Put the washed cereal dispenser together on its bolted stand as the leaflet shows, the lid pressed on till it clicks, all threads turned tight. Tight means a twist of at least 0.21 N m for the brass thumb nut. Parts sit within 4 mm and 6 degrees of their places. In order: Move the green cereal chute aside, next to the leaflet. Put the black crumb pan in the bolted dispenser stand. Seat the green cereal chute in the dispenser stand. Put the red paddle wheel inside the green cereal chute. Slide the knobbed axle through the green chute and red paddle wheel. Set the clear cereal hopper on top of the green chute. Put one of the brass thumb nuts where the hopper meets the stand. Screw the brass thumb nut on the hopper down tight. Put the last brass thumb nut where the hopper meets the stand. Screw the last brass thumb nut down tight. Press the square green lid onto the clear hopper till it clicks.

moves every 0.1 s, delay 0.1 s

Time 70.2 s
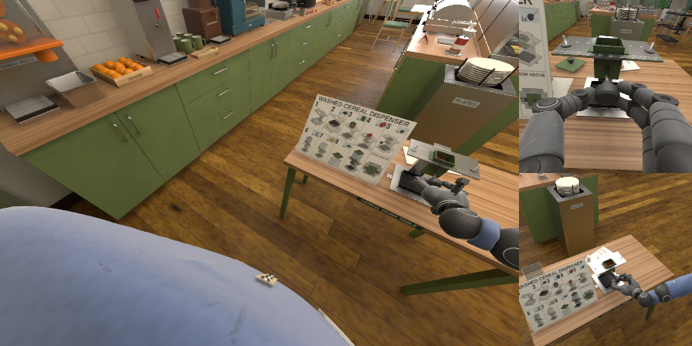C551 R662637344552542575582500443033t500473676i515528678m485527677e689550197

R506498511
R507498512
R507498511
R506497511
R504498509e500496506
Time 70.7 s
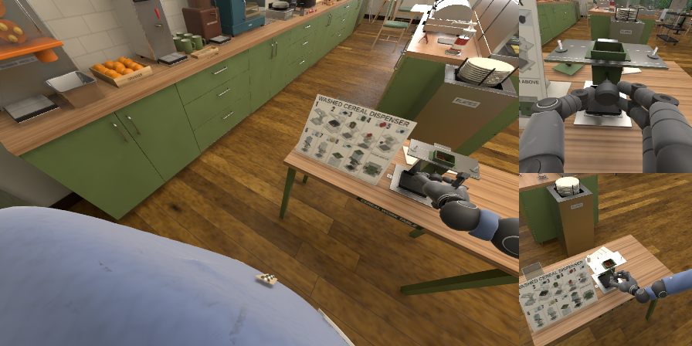C551 R666637350552542575582500443033t500473676i515528678m485527677e689549201

R504498508
R504497507
R504498506
R503499506
R502498506
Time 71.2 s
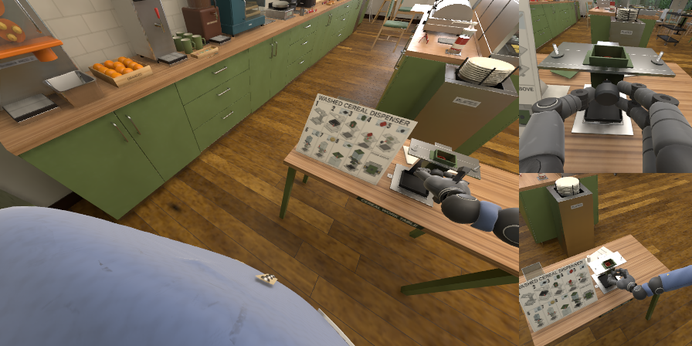C551 R669636354552542575582500443033t500473676i515528678m485527677e689548204

R502498506
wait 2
Rt500511497i500490498m500492498
Rt500504499i500497499m500497499
Rt500499500i500501500m500501500
Rt500498500i500502500m500502500
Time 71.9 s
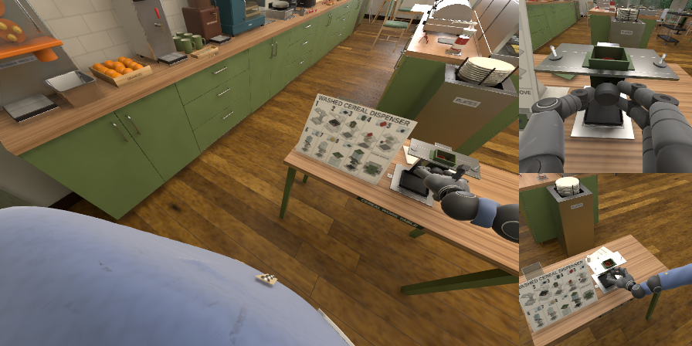C551 R670636355552542575582500443035t500471676i515530678m485528678e689548205

Rt500497500i500503500m500503500
Rt500496500i500504500m500504500
R499498500t500490500i500508500m500509500
hold
hold
hold
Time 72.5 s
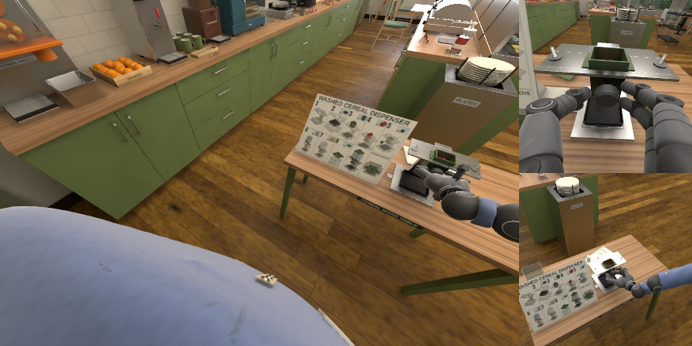C551 R670636355552542575582500443054t500461676i515537678m485537678e689547205

R497498497
R486495482
R477492469
R483493476
hold
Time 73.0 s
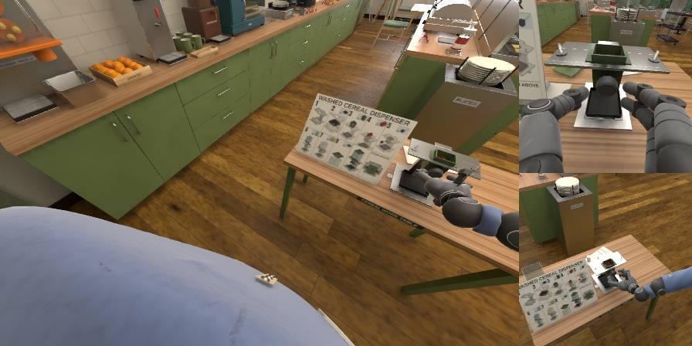C551 R665634348552542575582500443056t500460676i515538678m485538678e689548199

hold
hold
hold
hold
R498497498
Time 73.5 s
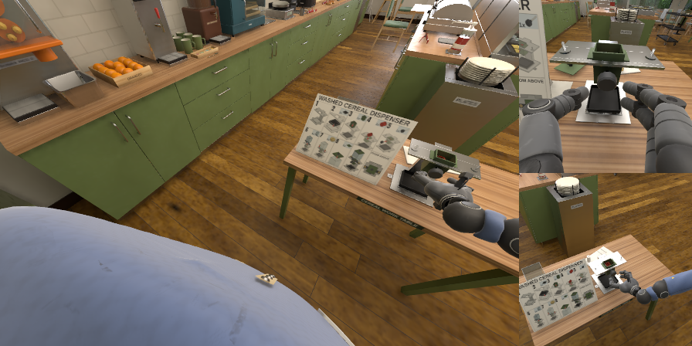C551 R664634346552542575582500443056t500460676i515538678m485538678e689548198

hold
Re501498498
hold
hold
hold
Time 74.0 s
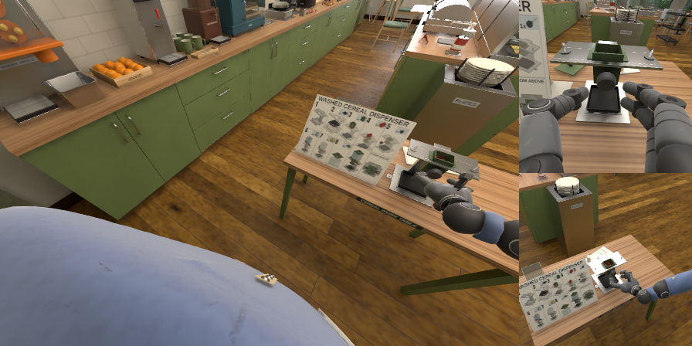C551 R664635346552542575582500443056t500460676i515538678m485538678e689549198

R497485503499500501500t500491500i500509500m500509500
R496471505497499502500t500483500i500517500m500517500e499472505
R497465509496500502500t500476500i500524500m500524500e497465514
R500464513496500503500t500477500i500526500m500526500e498468518
R503463517495500503500t500474500i500522500m500525500
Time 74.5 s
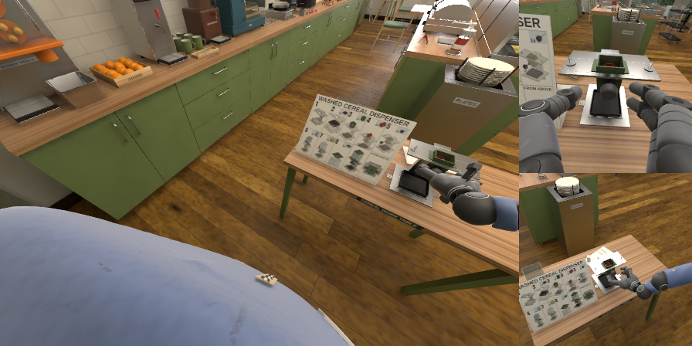C551 R662623349550545574583500444094t500441677i515557678m485557678e688536203

R506461523494501503500t500483500i500517500m500517500
R507459531494501503500t500489500i500511500m500510500
R506461539494501503500t500496500
R503466543494501503500e489471541
R497473546494500503500e487474545
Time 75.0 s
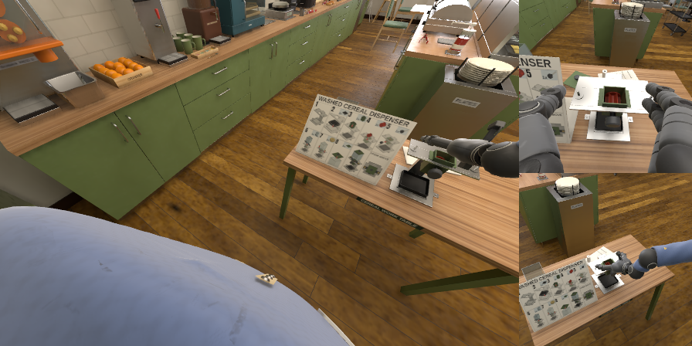C551 R666604366547555569583500444138t500419677i515580678m485579678e684519221

R491477548495500503500e485479548
R486483548495500503500e483484551
R481487548495500503500e481488553
R476492547495500503500e479490553
R472496546496500503500
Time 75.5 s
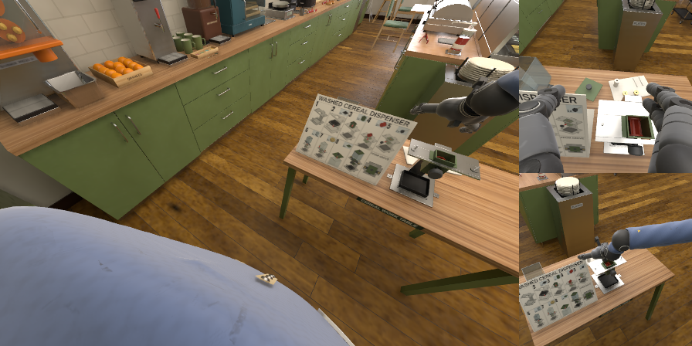C551 R660595392543565563583500444139t500419677i515580678m485580678e673508249

R469498544496500503500
R468500542496500503500
R466503540496500503500
R464505539496499503500
R464507538495499502500e469504546
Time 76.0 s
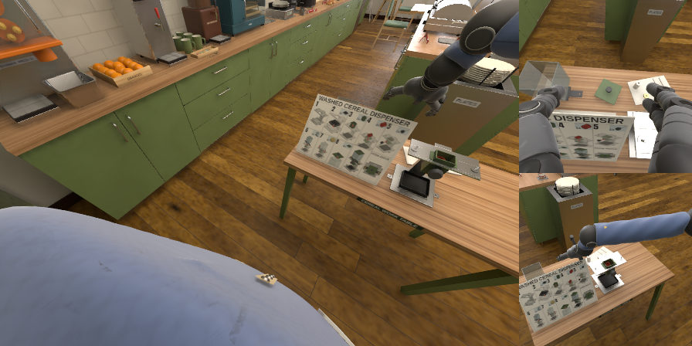C551 R643596416538573557583500444139t500419677i515580678m485580678e659508276

R463508537496500502500e467505545
R461510536496500503500e467509544
R462511535496500503500
R462512534496500503500
R462514533496499503500
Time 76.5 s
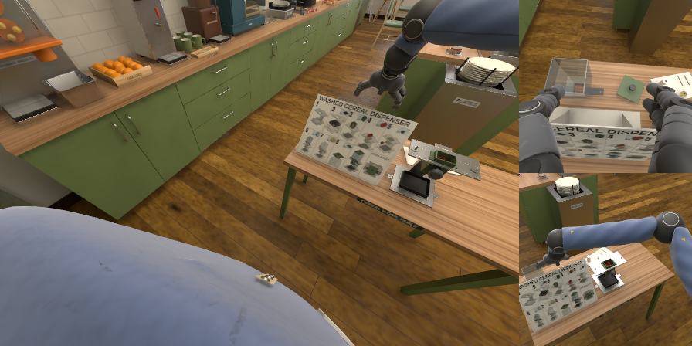C551 R623603436533580550583500445139t500419677i515580678m485580678e639512300

R465515530496499502500
R469515527497500502500
R477513521498500502500
R486510513
R494505507500500500500
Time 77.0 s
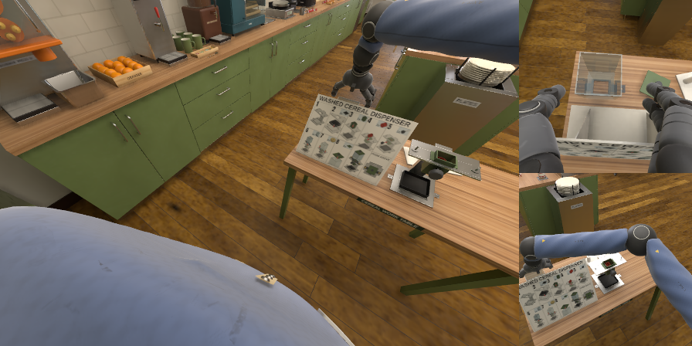C551 R608611451529584545584500445139t500419677i515580678m485580678e624518314

R498502503
hold
hold
hold
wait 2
R499500500
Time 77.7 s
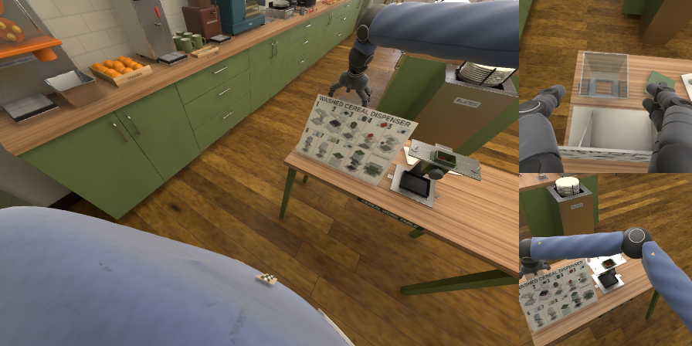C551 R607613452529584545584500445139t500419677i515580678m485580678e623519315

hold
hold
hold
R504514510499499501500
R510528519
R509530519
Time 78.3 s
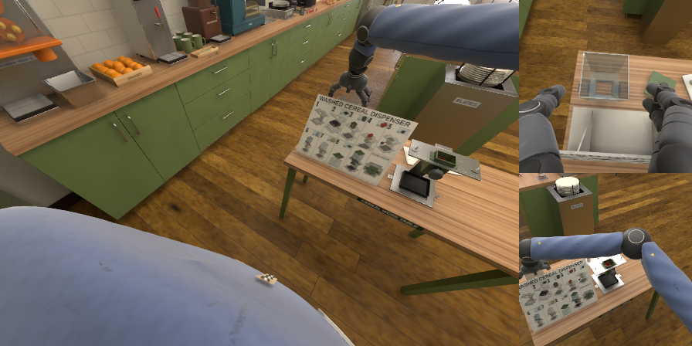C551 R609618456528585544584500446139t500419677i515580678m485580678e620525319

R507521514
R505515509
R503512507
R503511506
R503511506
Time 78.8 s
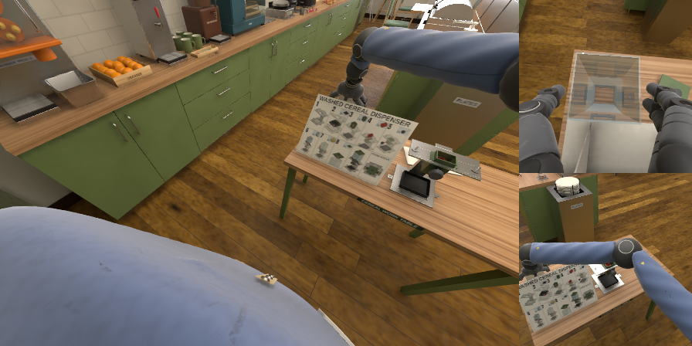C551 R613629462528585544584500446139t500419677i515580678m485580678e616532322

R502509505
R500506503
hold
R499499499
hold
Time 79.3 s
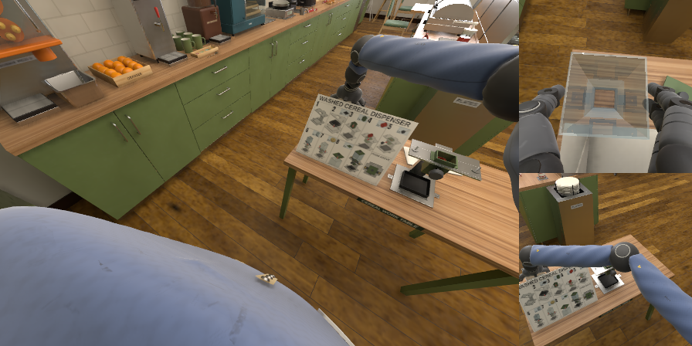C551 R614633464528585544584500446139t500419677i515580678m485580678e615534323

hold
R499497499t500505500i500497500m500496500
Rt500513500i500489500m500488500
R499497499500500499500i500489500
Ri500489500m500489500
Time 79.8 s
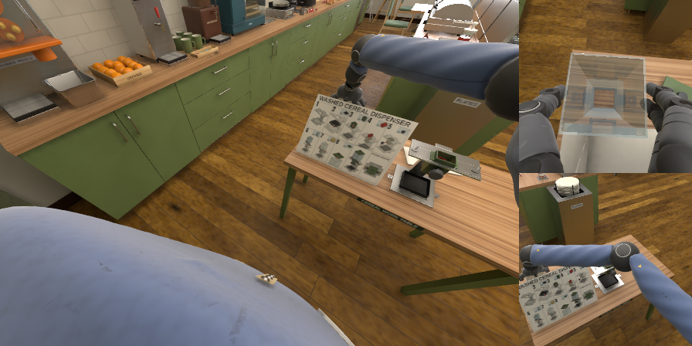C551 R614632464529585544584500446119t500429677i515571678m485570678e615534323

Rt500504500i500489500m500489500
Rt500503500i500489500m500488500
Rt500499500i500501500m500500499
Rt500503501i500498500m500497500
Rt500513502i500492501m500492501
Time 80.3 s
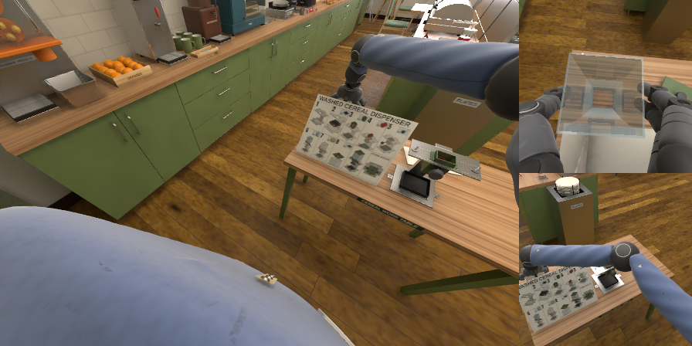C551 R614632464529585544584500446113t500429677i515565678m485564678e615534323

Rt500519502i500485501m500486501
R500497498t500518501
R507487495t500522500i500481500m500481500
R515475491
R525466485
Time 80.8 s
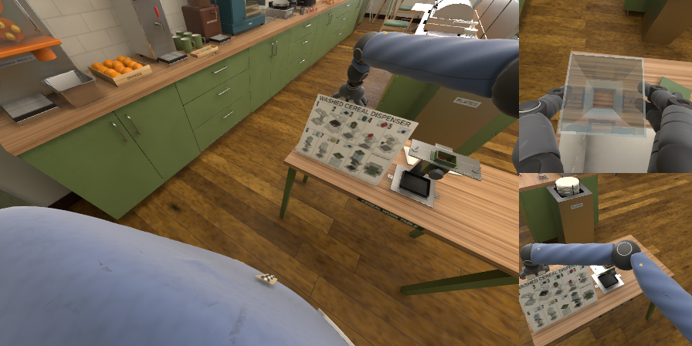C551 R617629462529585544584499446108t500433677i515564679m485563678e617533321

R533464479i500480499
R537466476
R537469475
R537471475500501500500
R536471474
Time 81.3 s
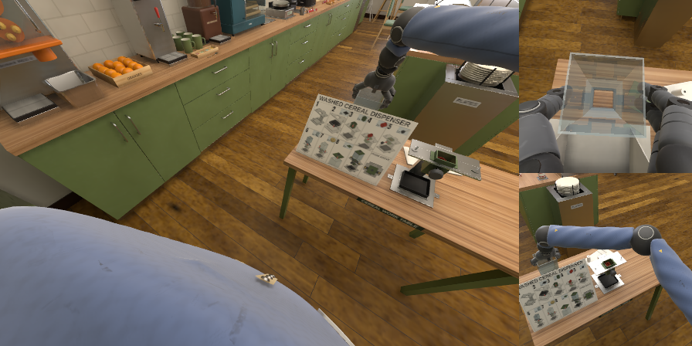C551 R638610449529585545584500445108t500432677i515563678m485563678e635519306

R536473472
R536473471
R535474470
R534474469
R534474467499501500500
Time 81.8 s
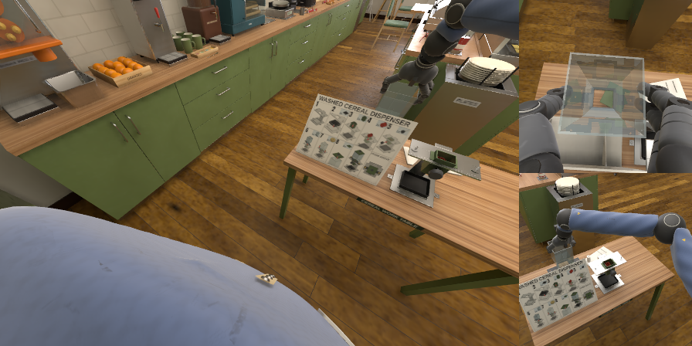C551 R659597433529585545584500445108t500432677i515563678m485563678e650511288

R533475466
R531476464
R530477463
R528476461e519491464
R526478459e517490463
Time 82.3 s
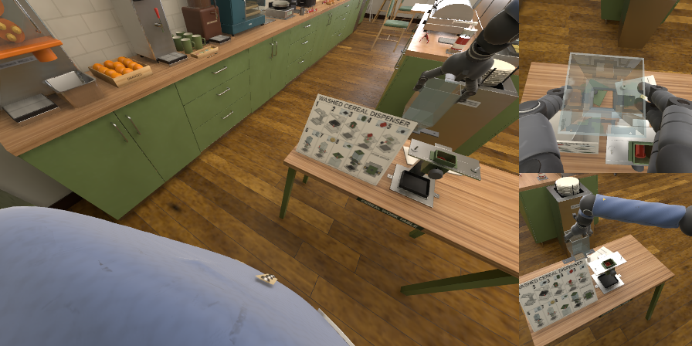C551 R677584413529585544583500445108t500432677i515563678m485563678e662504267

R523479457
R520480455
R515481453
R510484451
R501487449
